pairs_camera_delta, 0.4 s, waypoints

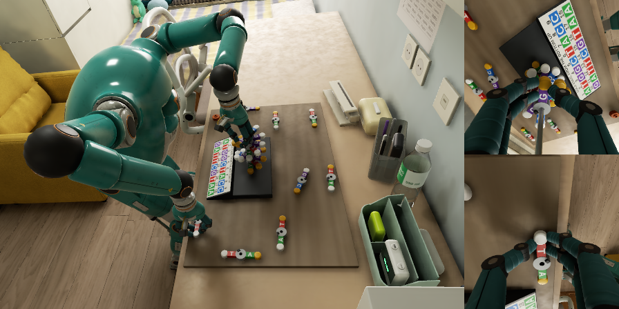R -110 228 950, 9 66 74, -100 4 9, 12, tips 0 -15 145, 12 14 146, -12 13 147. L 27 -44 991, 22 67 71, -78 -32 54, 10, tips 0 17 146, 12 -11 146, -12 -10 146. Base. Camera 1588, -13 -71 -69

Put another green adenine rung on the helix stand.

R: position x=+0 y=+0 z=+0 grip=-12 thumb thumb_x=+0 thumb_y=+16 thumb_z=-6 index index_x=+0 index_y=-11 index_z=-4 middle middle_x=+0 middle_y=-12 middle_z=-6 | L: position x=+0 y=+1 z=+1 rotation rx=+0.0 ry=-0.1 rz=+0.0 grip=-10 thumb thumb_x=+0 thumb_y=-16 thumb_z=-6 index index_x=+0 index_y=+14 index_z=-6 middle middle_x=+0 middle_y=+11 middle_z=-5
